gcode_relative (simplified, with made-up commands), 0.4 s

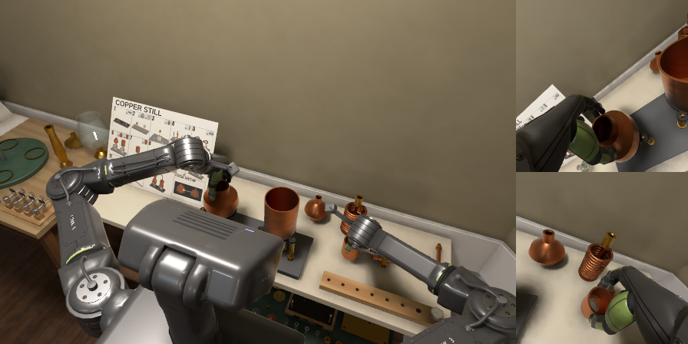R 556 -174 62, 5 16 -99, 95 -30 0, 47, tips 15 16 124, 24 78 125, 6 78 125, -10 40 59, -21 40 53. L 485 220 200, -1 2 -100, -100 -2 1, 66, tips 15 -6 124, 23 -87 125, 7 -87 126, -10 -40 66, -22 -39 60. Base. Camera -141 -159 909, 69 29 -67, 39 -92 1

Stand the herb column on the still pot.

T1 G91 G1 X-0.4 Y-0.1 Z39.7 A0.0 B0.2 C0.0 S32.1
T1 M100 (thumb) 0.7 1.0 -0.5
T1 M100 (ring) -0.4 0.8 -1.1
T1 M100 (little) -0.3 0.9 -1.1
T2 G91 G1 X-0.1 Y18.3 Z14.2 A0.0 B0.0 C0.0 S65.9
